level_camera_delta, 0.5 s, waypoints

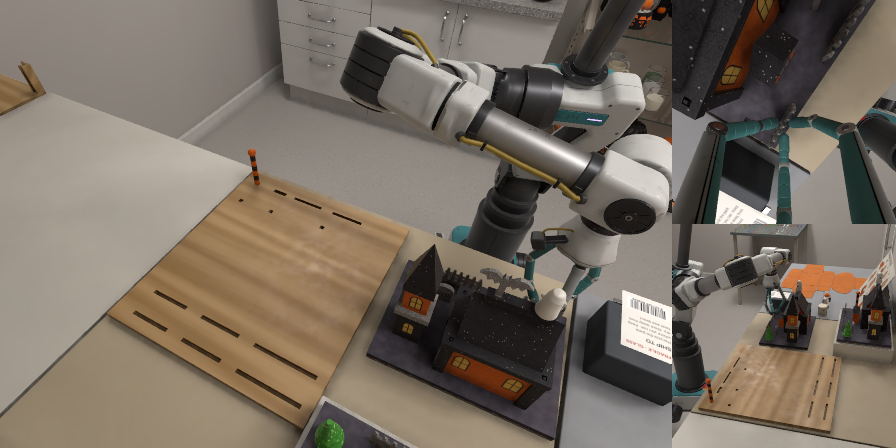R 375 607 371, -3 100 -5, 41 5 91, 17, tips 0 -15 200, 12 7 199, -13 8 199. Base. Camera 651, 1 74 68, 100 -1 0

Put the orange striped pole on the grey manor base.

R478448514500500500512t500494499i506503500m495503500
